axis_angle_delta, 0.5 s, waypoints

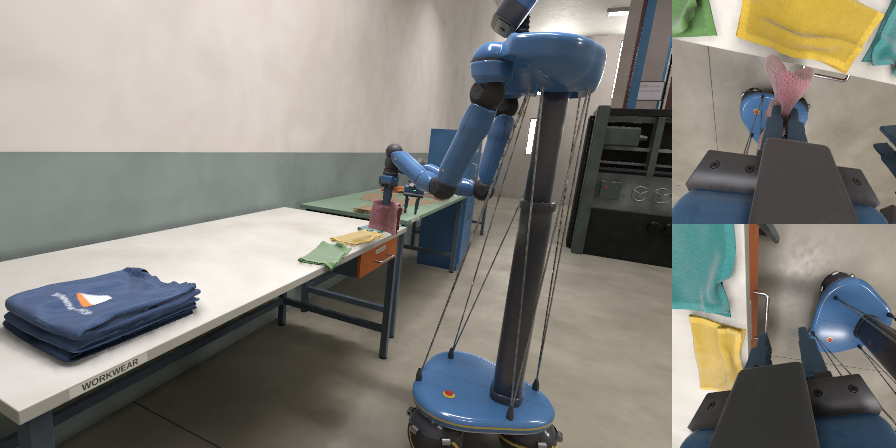R 443 -217 938, 7 0 -100, -95 -32 -7, 38. L 486 5 998, 7 0 -100, 1 -100 0, 9. Base. Camera -183 1731 1266, 46 -86 -20, -87 -48 7

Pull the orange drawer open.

right position: 2.1 5.3 -8.6; rotation: 0.19 -0.90 -0.39 28.9; gripper: 3.2
left position: -4.2 11.8 -1.8; rotation: 0.26 -0.91 -0.34 1.3; gripper: 0.5
base: 0.0 0.0 0.0
